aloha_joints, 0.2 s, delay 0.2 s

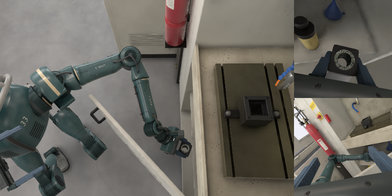R joints 85 17 -33 125 77 -63 -130, 299 73 1081, 18 98 -7, 93 -20 -32, 110. L joints 87 73 -106 101 38 -52 -102, 552 459 631, 65 29 -70, 42 -91 1, 50. Torso joints 107. Camera 623 252 1669, -33 23 -92, 68 73 -7
[1.520, 1.275, -1.847, 1.770, 0.668, -0.900, -1.784, 0.46, 1.477, 0.296, -0.569, 2.187, 1.346, -1.091, -2.267, 1.00, 0.107]

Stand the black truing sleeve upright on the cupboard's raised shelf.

[1.356, 1.043, -1.876, 1.355, 0.625, -0.675, -1.706, 0.37, 1.477, 0.297, -0.568, 2.188, 1.347, -1.091, -2.267, 1.00, 0.107]
